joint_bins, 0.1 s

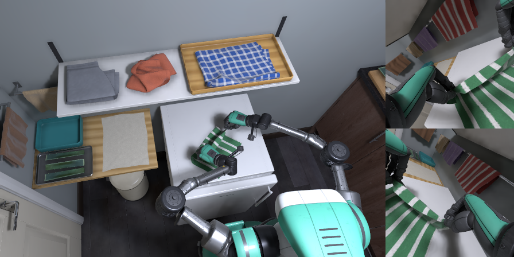R joints 97 22 -94 74 93 -31 0, 634 75 125, 15 26 -95, 59 75 30, 0, tips 15 37 125, 21 51 126, 4 48 126, -13 47 122, -28 49 110. L joints 119 51 -121 126 42 -91 118, 512 220 109, 27 14 -95, -77 -57 -30, 0, tips 15 -36 126, 22 -49 125, 5 -50 126, -13 -47 121, -27 -49 109. Torso joints 236. Base. Camera 19 432 1360, 45 -13 -88, -19 -98 4

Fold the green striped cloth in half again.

129 130 126 132 126 126 132 0 128 128 128 128 128 128 128 128 128 128 128 128 128 128 128 126 128 129 129 130 128 130 0 128 128 128 128 128 128 128 128 128 128 128 128 128 128 128 128 128 128 128
